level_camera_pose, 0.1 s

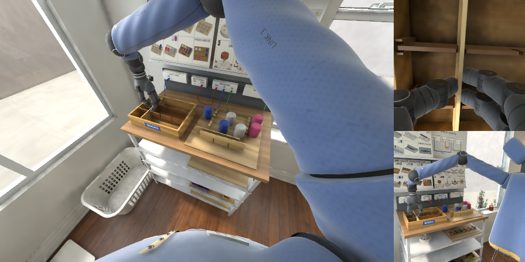R -269 477 642, 8 100 -4, 92 -9 -38, 0, tips 0 -12 176, 15 10 177, -15 10 177. Camera 546, 0 73 68, 100 0 0
R433619410508600496592491462000t500500500i500500500m500500500

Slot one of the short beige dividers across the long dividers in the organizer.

R433620410507600496592492462000t500517491i500486494m500486494
